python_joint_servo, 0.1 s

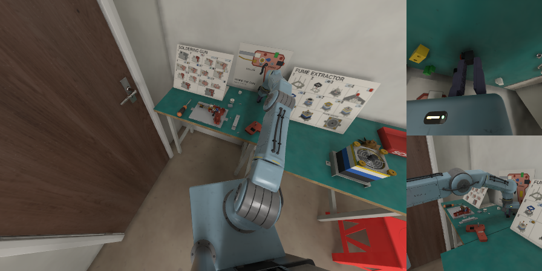R joints 33 76 17 33 -32 76 -64, 723 -341 31, 17 5 -98, -29 96 0, 14. Torso joints 511. Head -9 55. Camera 11 174 687, 57 -9 -82, -15 -99 0
arm.servo_j([0.584, 1.326, 0.305, 0.584, -0.560, 1.329, -1.118])
arm.gripper.move(0.014)
torso.move(0.511)
head.move(-0.149, 0.960)

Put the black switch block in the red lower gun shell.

arm.servo_j([0.584, 1.286, 0.303, 0.630, -0.555, 1.320, -1.095])
arm.gripper.move(0.000)
